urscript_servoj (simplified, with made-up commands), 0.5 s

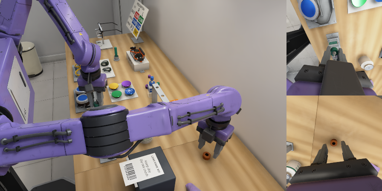R joints 105 25 51 48 96 90 -38, 663 -290 46, 0 0 -100, 43 -90 0, 45. L joints 153 4 45 121 -16 -54 143, 353 23 95, 0 0 -100, 91 -41 0, 25. Torso joints 653. Base. Camera 308 -641 626, 27 74 -61, 94 -35 -1
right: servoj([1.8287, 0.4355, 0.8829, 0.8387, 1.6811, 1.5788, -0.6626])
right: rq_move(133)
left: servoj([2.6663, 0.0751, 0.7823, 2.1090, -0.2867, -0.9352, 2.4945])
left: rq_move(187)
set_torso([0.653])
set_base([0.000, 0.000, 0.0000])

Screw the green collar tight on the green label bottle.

right: servoj([1.8275, 0.4341, 0.8828, 0.8372, 1.6811, 1.5789, -0.6627])
left: servoj([2.3892, 0.3011, 0.9841, 2.1119, -0.6198, -1.1817, 1.5984])
left: rq_move(254)
set_base([0.000, 0.000, 0.0003])
